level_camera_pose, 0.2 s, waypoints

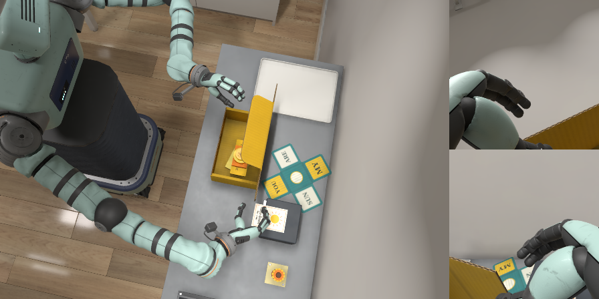R 77 1085 136, 20 45 87, 98 -1 -22, 44, tips 13 11 104, 18 68 105, 4 68 106. L 26 1002 422, 73 31 -61, -38 92 2, 45, tips 13 -10 104, 17 -69 105, 3 -67 105. Base. Camera 1280, 0 96 27, 100 0 0
R519771284520545587598499478044t500500500i500500500m500500500 L506750356573531439462592502045t500500500i500500500m500500500 B500500500

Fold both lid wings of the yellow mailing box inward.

Rt499500500 L508749363564539434449586501044i500501500 B500500501
